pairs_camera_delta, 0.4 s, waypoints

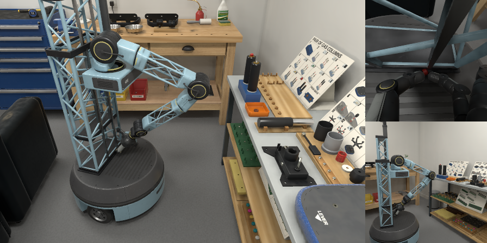R -422 180 1767, -60 51 62, 32 -56 76, 7, tips 0 -16 167, 30 123 158, 0 14 171, -30 125 157. Base. Camera 1450, 1 -84 -55

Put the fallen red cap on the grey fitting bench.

position x=+0 y=+0 z=+0 grip=+12 thumb thumb_x=+0 thumb_y=-6 thumb_z=+2 index index_x=+0 index_y=+3 index_z=-2 middle middle_x=+0 middle_y=+6 middle_z=+2 ring ring_x=+0 ring_y=+0 ring_z=+1 | base forward=+0 left=+0 turn_left=+0.0
